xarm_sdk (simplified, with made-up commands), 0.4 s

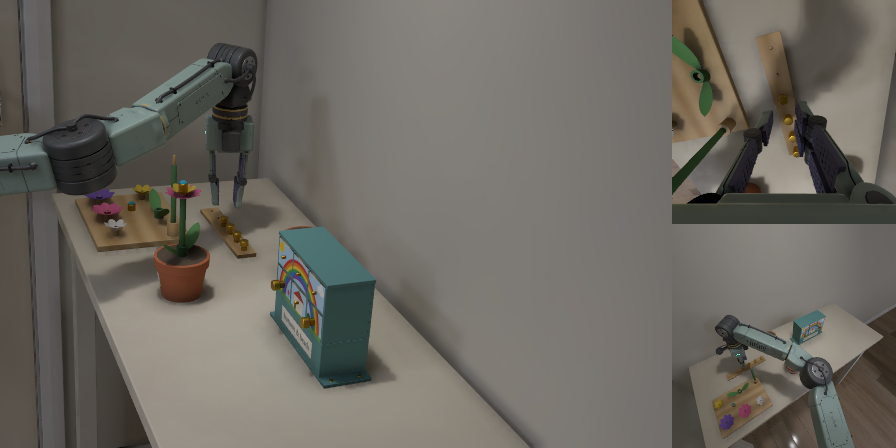R 815 179 76, 0 -1 -100, 100 2 0, 28. Base. Camera 682 -1509 746, 18 90 -39, 98 -17 8
arm.set_servo_cartesian([814.8, 178.6, 76.3, -179.8, 0.4, 91.3])
arm.set_gripper_position(197)
base.move(0.0, 0.0, 0.0)

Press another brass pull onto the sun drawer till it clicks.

arm.set_servo_cartesian([813.4, 191.4, 62.8, -180.1, 0.2, 91.4])
base.move(0.2, -0.2, 0.0)
